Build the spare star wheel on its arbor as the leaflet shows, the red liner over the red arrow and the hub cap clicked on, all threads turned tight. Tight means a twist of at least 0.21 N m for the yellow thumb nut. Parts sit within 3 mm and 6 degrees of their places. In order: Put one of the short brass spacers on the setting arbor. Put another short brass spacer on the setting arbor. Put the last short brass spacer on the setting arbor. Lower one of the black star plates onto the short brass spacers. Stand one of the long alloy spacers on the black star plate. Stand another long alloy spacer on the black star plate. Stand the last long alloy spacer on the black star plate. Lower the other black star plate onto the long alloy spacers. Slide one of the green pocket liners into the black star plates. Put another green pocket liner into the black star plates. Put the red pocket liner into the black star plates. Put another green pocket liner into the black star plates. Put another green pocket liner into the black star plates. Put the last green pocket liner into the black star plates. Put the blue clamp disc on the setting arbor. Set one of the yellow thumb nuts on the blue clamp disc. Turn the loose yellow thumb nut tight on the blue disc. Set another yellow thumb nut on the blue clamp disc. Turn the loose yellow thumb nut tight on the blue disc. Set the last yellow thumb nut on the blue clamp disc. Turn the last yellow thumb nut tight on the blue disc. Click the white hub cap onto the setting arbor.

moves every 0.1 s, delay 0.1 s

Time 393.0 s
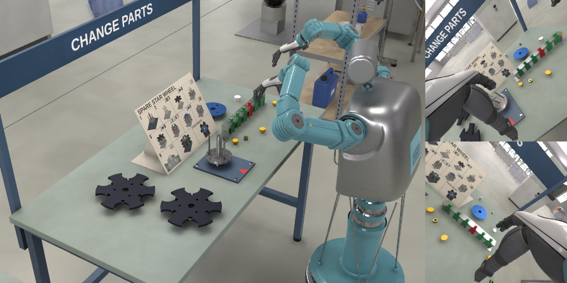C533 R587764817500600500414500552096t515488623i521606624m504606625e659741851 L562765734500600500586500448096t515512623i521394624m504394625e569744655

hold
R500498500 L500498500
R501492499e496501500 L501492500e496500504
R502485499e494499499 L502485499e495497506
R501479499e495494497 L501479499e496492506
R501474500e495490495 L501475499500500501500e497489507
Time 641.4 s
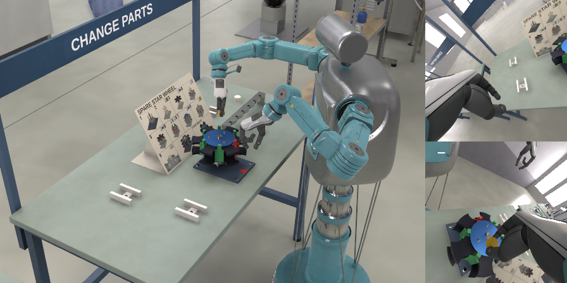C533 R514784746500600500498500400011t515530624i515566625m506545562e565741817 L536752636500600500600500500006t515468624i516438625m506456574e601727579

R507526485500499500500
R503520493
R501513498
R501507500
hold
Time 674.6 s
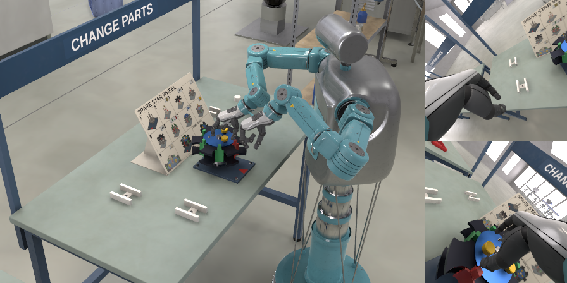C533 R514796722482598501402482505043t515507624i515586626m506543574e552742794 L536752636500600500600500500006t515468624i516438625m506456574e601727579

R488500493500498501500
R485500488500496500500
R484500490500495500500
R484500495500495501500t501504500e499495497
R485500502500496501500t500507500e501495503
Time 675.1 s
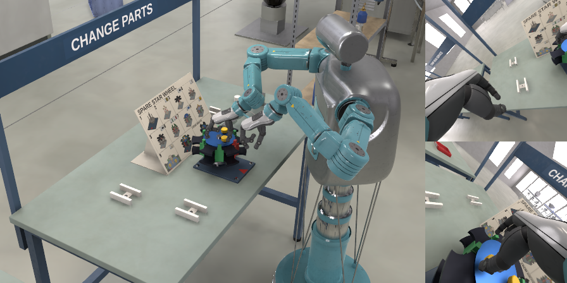C533 R508796718481598500402481499048t516502624i515586626m506543574e552742791 L536752636500600500600500500006t515468624i516438625m506456574e601727579

R488500507500496500500t498508500
R491500511500495500500t496508501
R495501513501495500500t494506501
R500502514501495500500t492502500
R506502512500495500500t491498500
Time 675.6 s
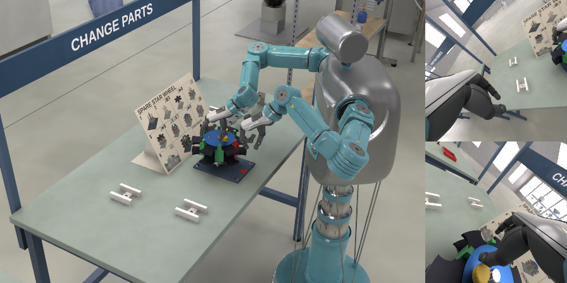C533 R503796721481598498402481492036t522514625i515586626m506543574e553740794 L536752635500600500600500500006t515468624i516438625m506456574e601726579

R510502509500495500500t490493500
R513503504500495500500t492489500
R514503498500494499500t495487499
R514502493500494499500t500486499
R511501489500495500500t504487499
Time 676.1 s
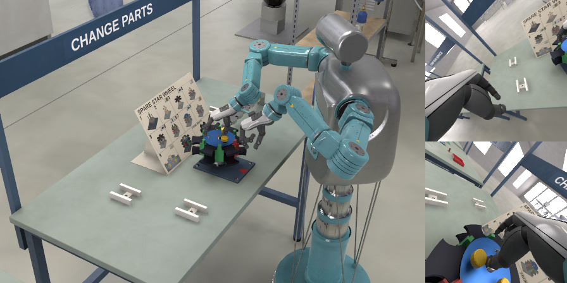C533 R507796724481598497403481483038t507512624i515586626m506543574e555740800 L536752636500600500600500500006t515468624i516438625m506456574e601726579

R507501486500495500500
R501501485500496499500t509496501
R496500486500496500500t510500501
R491500488499496500500t511504501
R487500493499496501500t511509501
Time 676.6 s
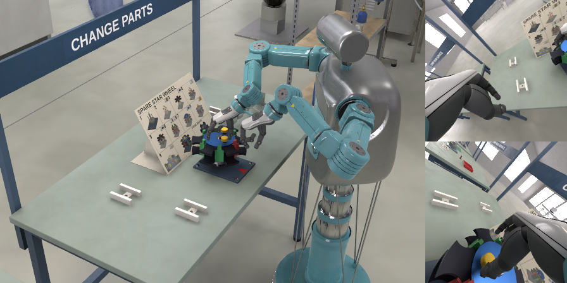C533 R509796717482598496405481474054t511496623i515586626m506543574e554741798 L536752636500600500600500500006t515468624i516438625m506456574e601726579

R486501499500496501500t506511501e500496501
R488501505500495501500t501510500
R492500509500495500500t497510500
R496501512500495500500t495507500
R501501513500495500500
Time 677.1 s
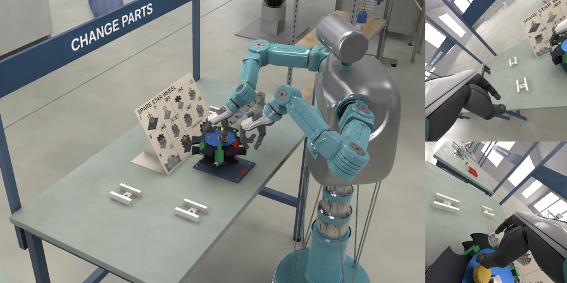C533 R504796717482598494407481467039t526511624i515586626m506543574e554739798 L536752635500600500600500500006t515468624i516438625m506456574e601726579

R506502512500495500500t491497501
R510503509500495500500t489492501
R513503505501495499500t488487501
R515503500501495499500t489482500
R516503495500495499500t494477500
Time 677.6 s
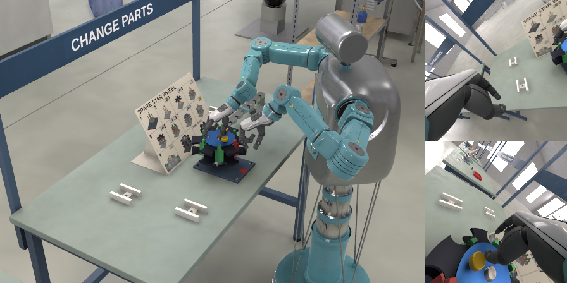C533 R506796721482598492410481460028t511522624i515586626m506543574e557739804 L535752636500600500600500500006t515468624i516438625m506456574e601726579

R513503490500495499500t501477499
R509503486500495499500t505481499
R502501484500495500500t508490500
R497500486499495500500t511498501
R493500490499495500500t512504502
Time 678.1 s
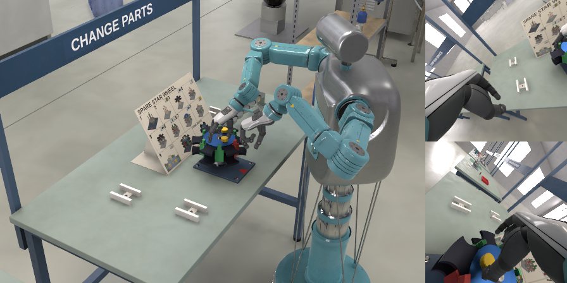C533 R510797716483598491414481452057t506493622i515586626m506543574e556739803 L536752636500600500600500500006t515468624i516438625m506456574e601726579

R489500494499496500500t511509502e497495494
R487501499500496500500t505513501
R488500504500495501500t499513500
R491500509500495501500t496512500
R494501513500496501500t491509500
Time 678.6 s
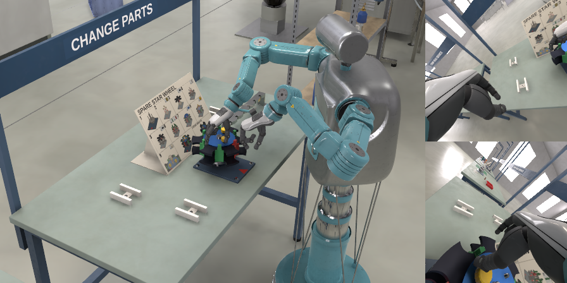C533 R506796714485598489419481445045t527505623i515586626m506543574e555737801 L536752635500600500600500500006t515468624i516438625m506456574e601727579

R499502515500495500500t489504500
R505502513500495500500t490498501
R511503510501495500500t489492501
R514503505501495500500t490487501
R516503500500494499500t491481500
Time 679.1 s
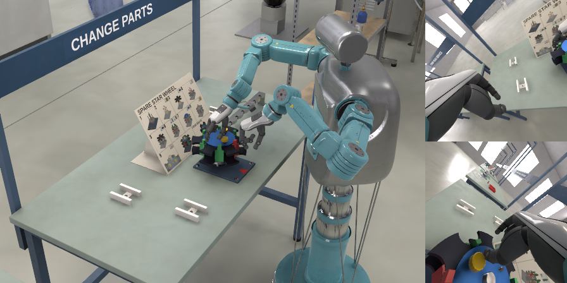C533 R507796718484598488423480439025t515525623i515586626m506543574e557736806 L535752636500600500600500500006t515468624i516438625m506456574e601727579

R516502495500495499500t498478500
R513503490500495499500t502479500
R510503486500495499500t507482501
R505503485500495498500t512489501
R499503486499496499500t517498502
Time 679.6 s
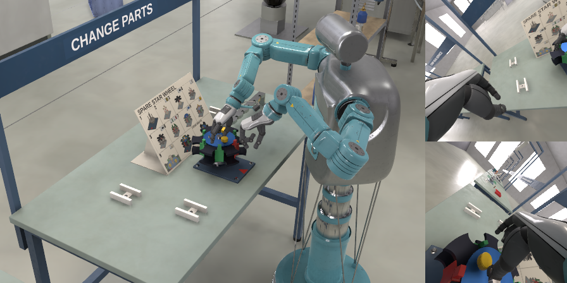C533 R511796716485598488429481432051t498499621i515586626m506543574e557736806 L536752636500600500600500500006t515468624i516438625m506456574e601727579

R495504487498496499500t520504503
R494504489498496499500t521509503
R493505492498495500500t521514503
R492505495497495500500t519516502
R495506499497496500500t520515502e501499502
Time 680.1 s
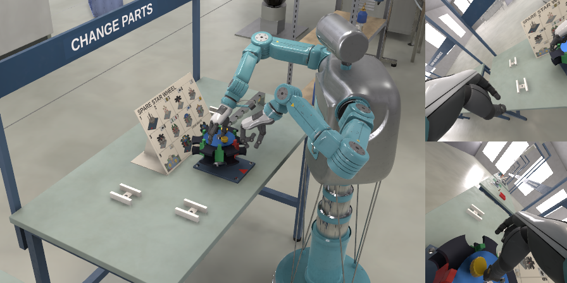C533 R507796714487598488436482425052t503498622i515586626m506543574e556732803 L536752636500600500600500500006t515468624i516438625m506456574e601727579

R498504505498497500500t518507501
R497499509t515503501
R494497510499498499500
R496497506500491499500t506497500e501498502
R499498503502483499500t503495500e501508503
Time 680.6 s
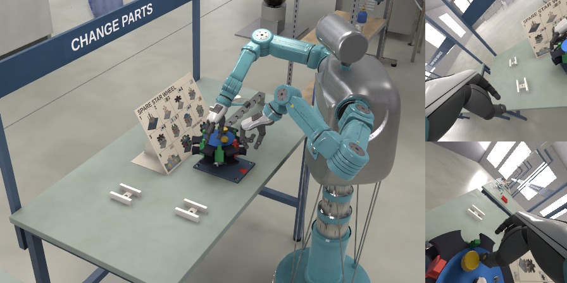C533 R504796717489598486441482421038t523512624i515586626m506543574e556729803 L536752636500600500600500500006t515468624i516438625m506456574e601727579

R501500501502480499500t496496501
R501499501502479499500t492497501e499528499
R502500501502477499500t492503500e498533495
R506500503504467499500t495510500i500494500e496534486
R512500505506454500500t498511500i500490500
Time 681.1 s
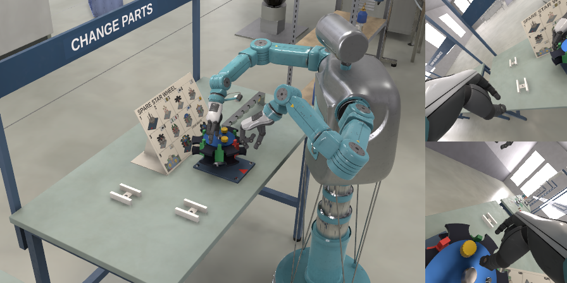C533 R505795718497599487476486404040t516510625i515586626m506543574e556740803 L536752636500600500600500500006t515468624i516438625m506456574e601726579

R516500506506446501500t499510500i500490500
R518500505506444502500t500502500i500495500
R518500506506443503500t500502500i500494500
R517499507506443504500t500500499i500496499e491486451
R512500505505443504500t501509498i501488498m500500499e494484445
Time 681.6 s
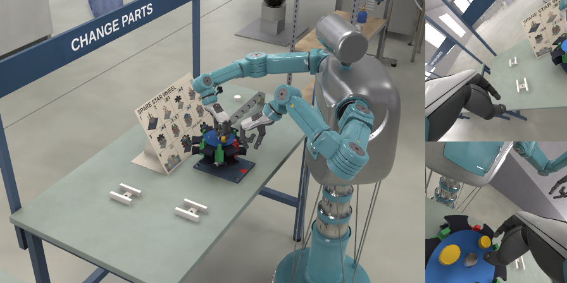C533 R514795721502600496567496426024t515519625i515574626m506543574e550746783 L536752636500600500600500500006t515468624i516438625m506456574e601727579

R504500503503445503500t501500500i500498500m500501500e499488436
R500503501502462501500t500505499i500494499m500500499e503495450
R499507500502484501500t499498501i499504501m500500501
R499509501
R499508502t500499501i500500501
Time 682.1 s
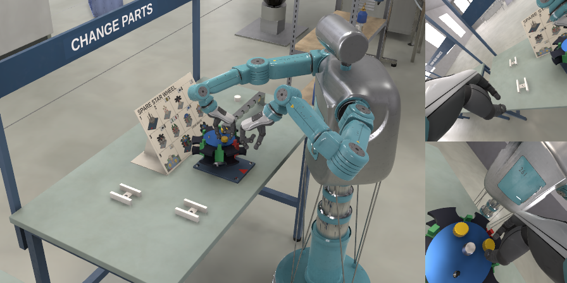C533 R517797722500600499598500481018t515523624i515569625m507543574e550742760 L536752636500600500600500500006t515468624i516438625m506456574e601727579

Rt500505500i500494500
Rt500506500i500493500
Rt500506500i500493500
R500500500t500503500i500495499
Rt501514496i502484495m500500498
Rt502525491i504475489m500500497
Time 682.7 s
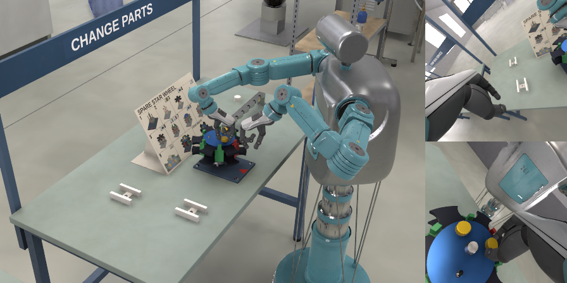C533 R517799722500600500598500481014t515526625i515565626m507543574e550743760 L536752636500600500600500500006t515468624i516438625m506456574e601727579

Rt503529489i506471487m500500497
Rm500500497
Rt503530489i506470487m500500497
Rm500500497
Rm500500497
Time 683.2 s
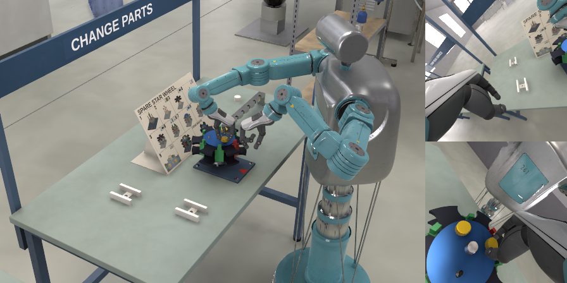C533 R517799722500600500598500481011t515528624i515563625m507543570e550743760 L536752636500600500600500500006t515468624i516438625m506456574e601727579

hold
Rm500500497
R499500500500510500500
R499500500500522500500m500500497
R500500501499528500500
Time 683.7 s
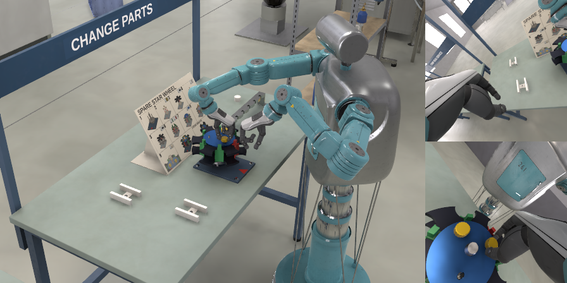C533 R516799722500600500596501471011t515528624i515564625m507544565e550743762 L536752636500600500600500500006t515468624i516438625m506456574e601727579

R500500501499530500500
R500500500500530499500m500501499e502502537
R499500500500530499500
R499500500500530500500
R500500500499530500500
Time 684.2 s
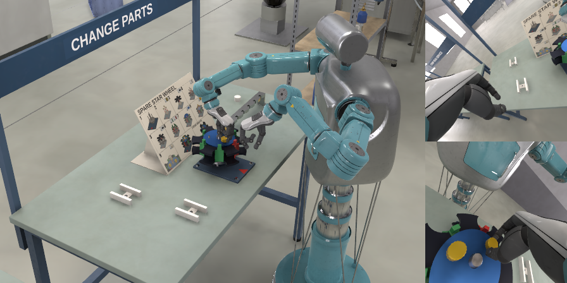C533 R516799722500600501568500427011t514528624i515564625m507544563e550745781 L536752636500600500600500500006t515468624i516438625m506456574e601727579

R500500500499530500500e508498534
R500500500500530500500
R500500501500530500500
R500500501499530500500
R500500501499530500500
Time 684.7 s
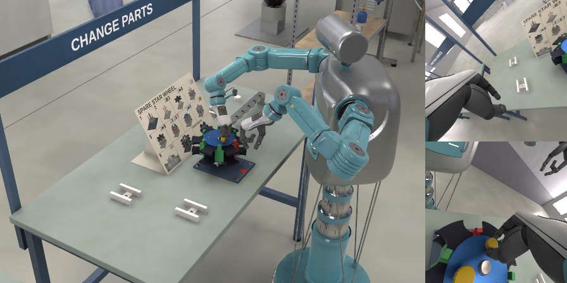C533 R516799722500600501520501402011t514528624i515564625m507545563e554744797 L536752636500600500600500500006t515468624i516438625m506456574e601727579

R500500501500530500500e507486518
R500500500500530500500
R500500501500530500500
R500500501500530500500
R500500501500530500500
